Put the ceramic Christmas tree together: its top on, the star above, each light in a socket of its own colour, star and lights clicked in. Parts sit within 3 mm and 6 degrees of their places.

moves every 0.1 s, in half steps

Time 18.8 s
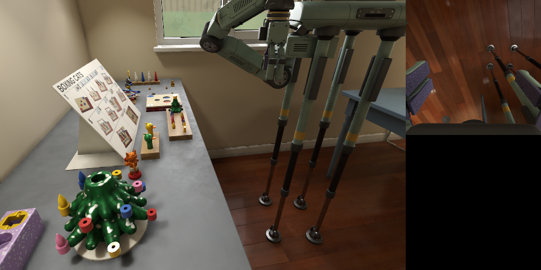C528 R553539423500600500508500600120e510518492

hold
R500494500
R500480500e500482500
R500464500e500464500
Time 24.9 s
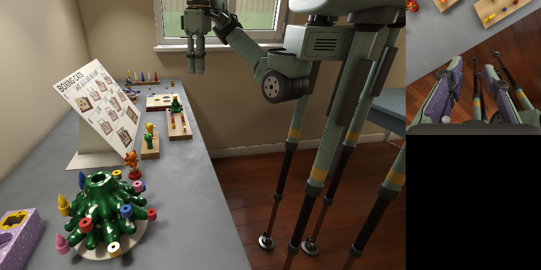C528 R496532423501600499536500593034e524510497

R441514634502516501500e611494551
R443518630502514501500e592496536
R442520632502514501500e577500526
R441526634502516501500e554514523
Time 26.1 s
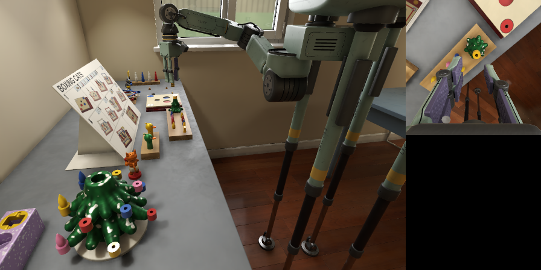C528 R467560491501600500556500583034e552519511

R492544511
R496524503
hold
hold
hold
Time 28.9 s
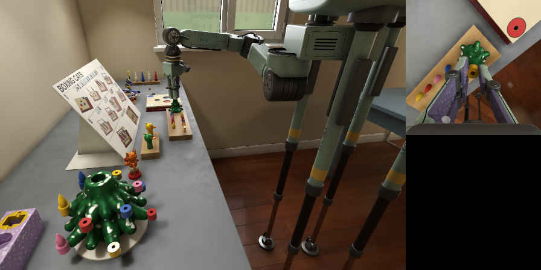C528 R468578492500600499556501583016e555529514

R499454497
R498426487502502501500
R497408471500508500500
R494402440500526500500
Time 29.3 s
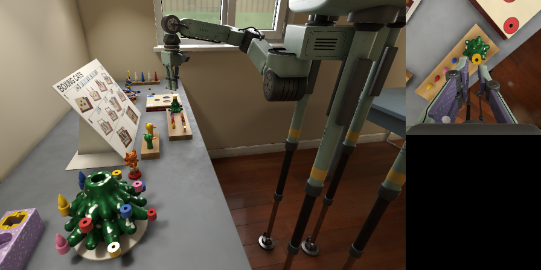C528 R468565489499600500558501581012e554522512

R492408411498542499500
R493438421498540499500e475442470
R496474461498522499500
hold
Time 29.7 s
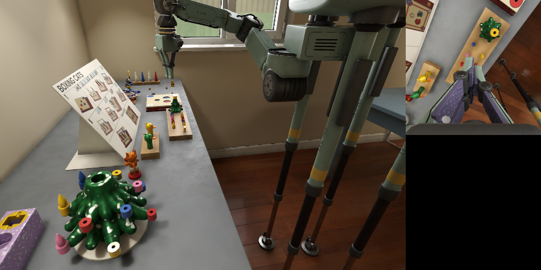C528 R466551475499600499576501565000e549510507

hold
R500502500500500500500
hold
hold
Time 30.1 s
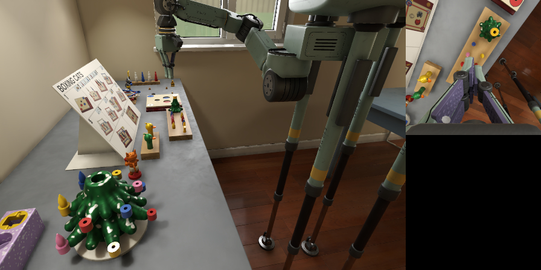C528 R466551475500600499576501565000e549511507

R501506519500496500534
R504514539500490500500
R507530558500480500500
R508544566501470498500
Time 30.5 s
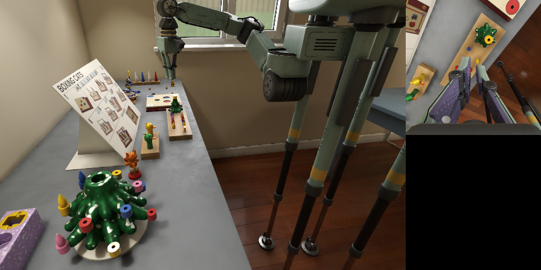C528 R467553480500600499573501568009e551514509

R507556558503468499500
R504558543502474501500
R503552524502484501500
R501538510500492500500
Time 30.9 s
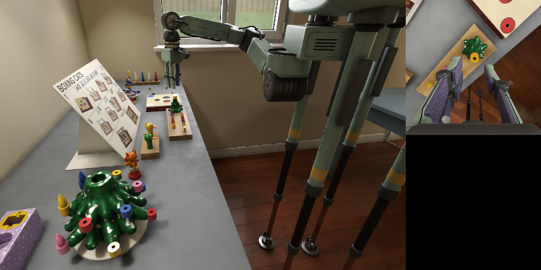C528 R468566491500600500557500582034e554523512

R501520503
hold
R500500500
hold
R500502500
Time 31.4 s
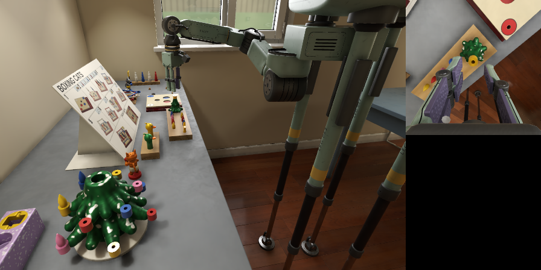C528 R468568492500600500556500583034e555524513

R499516502
R499530502
R499536502
R499532502
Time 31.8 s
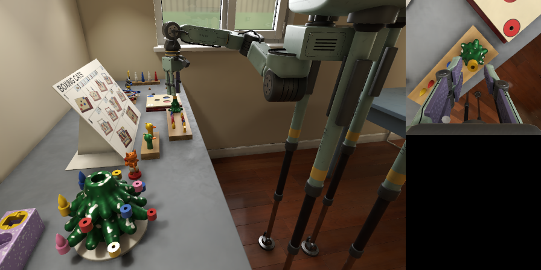C528 R468574492500600500556500583034e555527514

R500530500502500501500
R500526500
hold
R500504500
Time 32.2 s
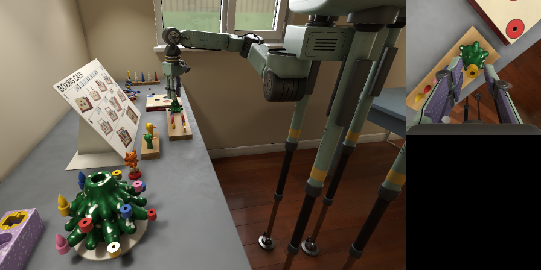C528 R468578492500600501556500583034e555529514

hold
hold
R500500500500500500466
hold
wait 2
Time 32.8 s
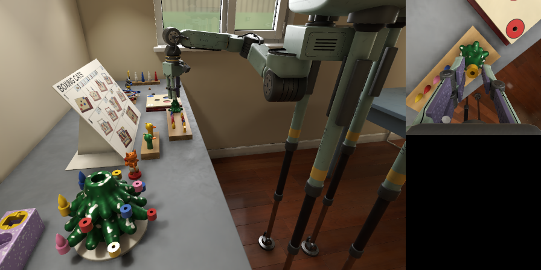C528 R468578492500600501556500583022e555529514

hold
hold
hold
hold
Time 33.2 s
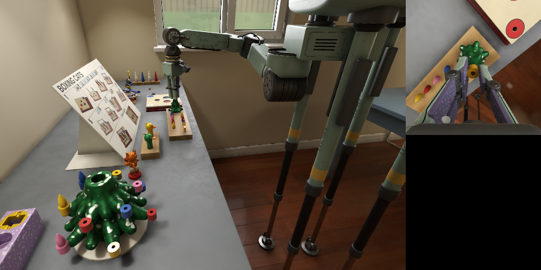C528 R468578492500600501556500583016e555529514

hold
hold
R500478500
R499454497
R498426487500504500500
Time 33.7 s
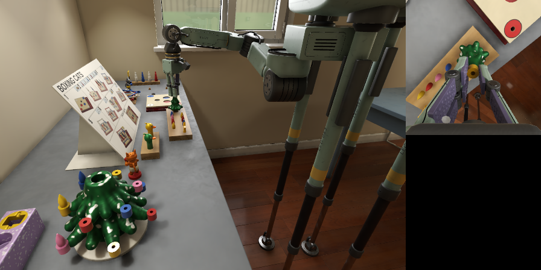C528 R468574492500600500556500583016e555527514

R497408471500510500500
R494400440500524500500e476432473
R490408410498542499500e466426466
R488426396498556499500e464428462
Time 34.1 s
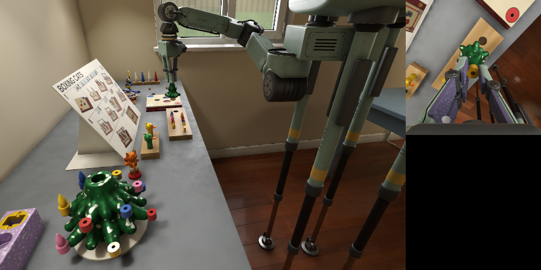C528 R467555480500600500570500572016e550514509

R488442396498566499500e459448466
R491456404498570499500e455472473
R490462406498572499500e449488477
R490464406498572499500e452480471
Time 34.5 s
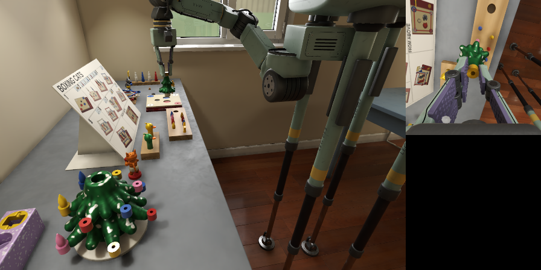C528 R465544460500600500595500531016e541506502

R492468407498572499500e451480469
R492468407497572501500e449486468
R490472406497572501500e438500468
R489474407498572499500e438498464
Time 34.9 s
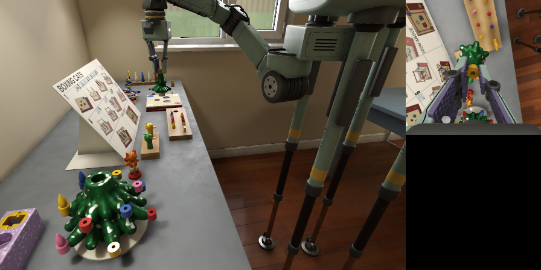C528 R463539442500600499599500486016e530503495

R489474403498574499500e435494456
R491476404500572500500e440492451
R491478404498570499500e445490447
R491480404498572499500e445490443
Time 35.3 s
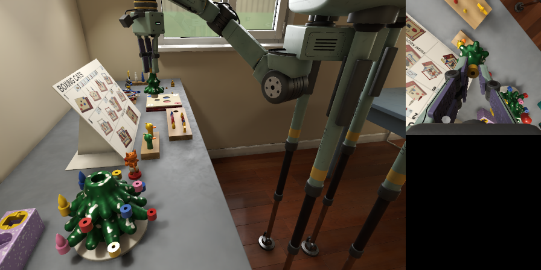C528 R461533420500600498576499434016e517501485

R489480403498574499500e442494439
R489482403500572500500e447492435
R490482401498572499500e448494428
R490484401498572499500e449500427
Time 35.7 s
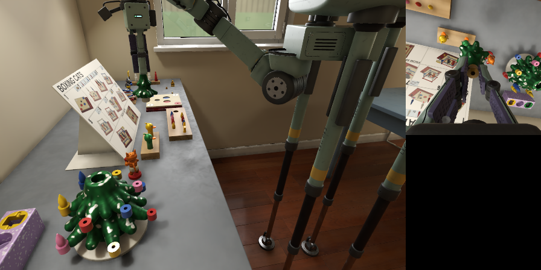C528 R458529399500600498533498405016e505500471

R489486403500572500500e454500422
R489488403500572500500e455502419
R489490403500572500500e468494417
R489492403500572500500e473494412
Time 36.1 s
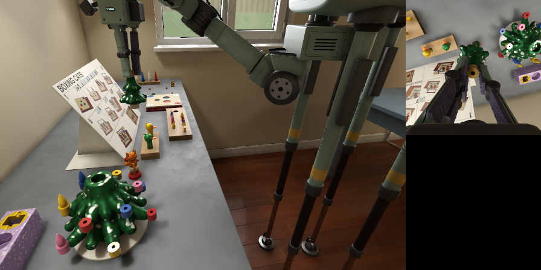C528 R456526379500600498481498402016e496499453

R489494398500570500500e476498407
R488500384500568500500e481496394
R484506375499564502500e489494382
R485516373499550502500
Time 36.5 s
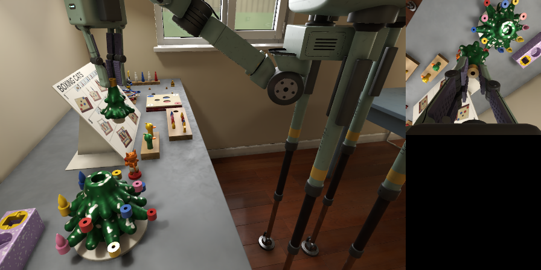C528 R454526359500600499442499418016e492498431

R485528380499534502500
R486540404499518502500
R489544428
R493542455
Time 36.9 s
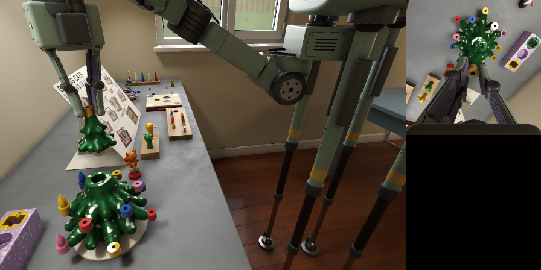C528 R451533335499600499426499433016e491502411

R496536475
R496520491
R498506499500500500500
hold
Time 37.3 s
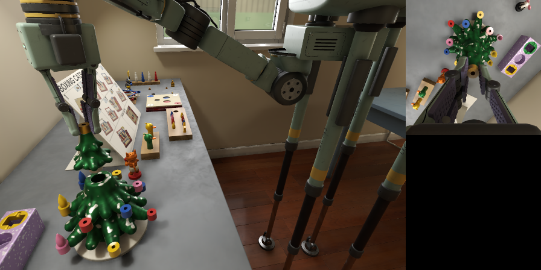C528 R450538331499600499426499433016e490505409

hold
R497508501
R496516503
R496520503
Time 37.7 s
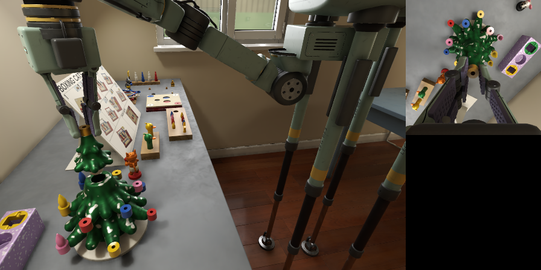C528 R450540332499600499426499433016e490505409

R499520502
R501516498
R501514498
R500514500
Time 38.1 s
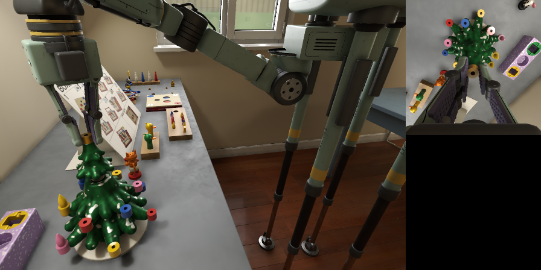C528 R450544332499600499426499433016e489507411

R499516502
R500516500
R500514500
hold
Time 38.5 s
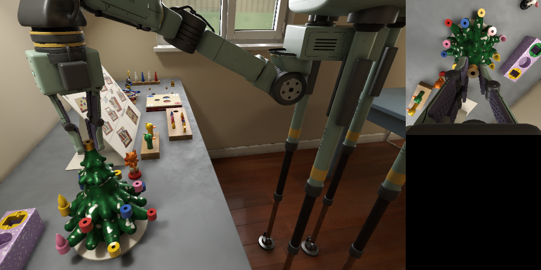C528 R450547332499600499426499433016e488508412

hold
hold
R500500500500500500518
hold
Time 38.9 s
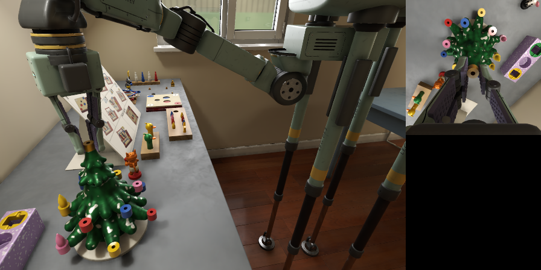C528 R450547332499600499426499433019e488508412

hold
hold
hold
hold
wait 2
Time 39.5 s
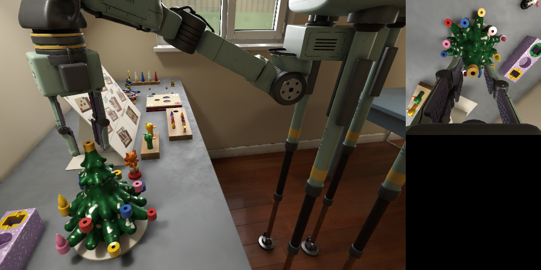C528 R450547332499600499426499433034e488508412

R502480505500500500487
R502458513
R506434526
R512424545
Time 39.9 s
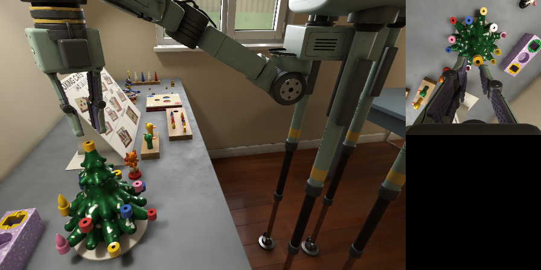C528 R451538336499600499426498433021e489505413

R521432578500502500500e509470567
R530450608502506501500e501486603
R536474627504512502500e506490626
R539492633505516503500e519488636
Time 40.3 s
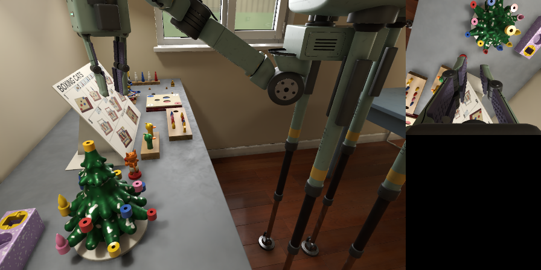C528 R457529358497600500422498437021e491500432

R543514635507520504500e531490635
R542526632507522504500e538498628
R542538628508522502500
R541548629509524500500
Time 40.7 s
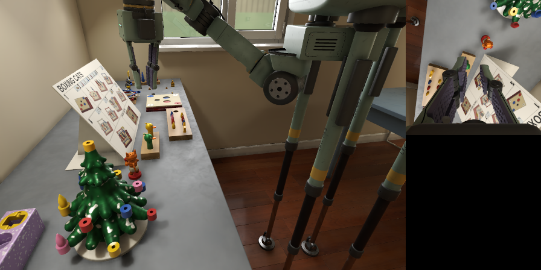C528 R466535385494600505414497450021e499499460

R539554624509524500500
R539560621509524500500e556522601
R540568620511524501500e559530596
R537572616511522501500
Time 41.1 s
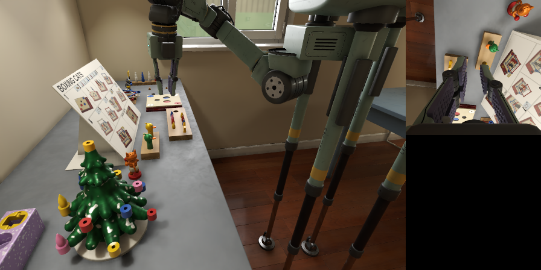C528 R474548410493599513406498465021e511503482

R535578610510522499500
R536584606510522499500
R531588594507518499500
R526588578507514499500e548546554
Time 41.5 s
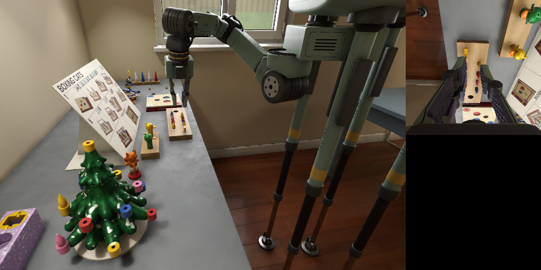C528 R481565431495598519402499478021e525511497

R518580555e535532535
R510570535503504499500e527516522
R506554519e514510512
R503540506
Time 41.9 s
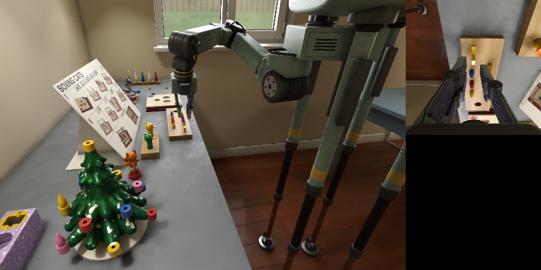C528 R483578438496598521402500481021e531516503

R502522501
hold
hold
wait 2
R497510501
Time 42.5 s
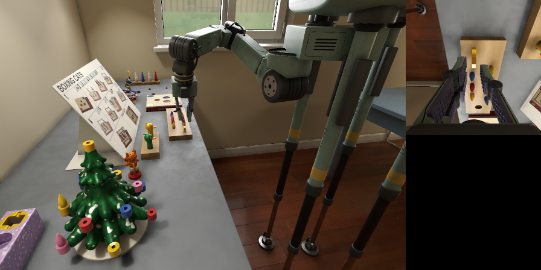C528 R483581438496598521402500481021e531517503

R497520501
R499528502
R500528500
R500530500
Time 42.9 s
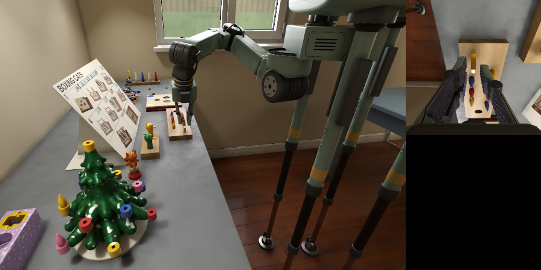C528 R483586438496598521402500481021e530519504

R501528498
R500524500
R500516500
R500510500
